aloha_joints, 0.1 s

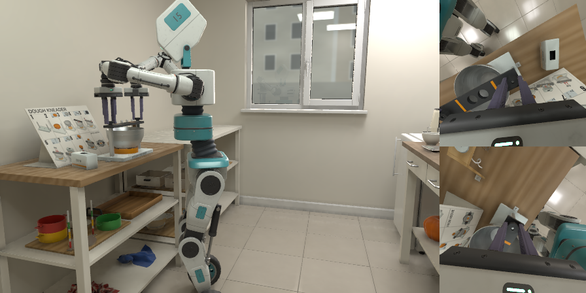R joints 144 43 -129 126 -58 72 157, 340 -188 1057, 0 0 -100, -100 3 0, 30. L joints 102 19 -87 92 -78 96 -151, 445 40 1056, 0 -1 -100, 70 71 -1, 29. Torso joints 389. Base. Camera 109 1724 1189, -12 -98 -16, -99 12 0
[1.779, 0.327, -1.519, 1.598, -1.365, 1.679, -2.633, 0.23, 2.508, 0.757, -2.256, 2.206, -1.017, 1.257, 2.734, 0.24, 0.389, 0.000, 0.000, 0.000]

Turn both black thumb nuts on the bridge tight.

[1.779, 0.331, -1.518, 1.600, -1.365, 1.679, -2.635, 0.32, 2.506, 0.757, -2.254, 2.206, -1.017, 1.258, 2.727, 0.36, 0.390, 0.000, 0.000, 0.000]
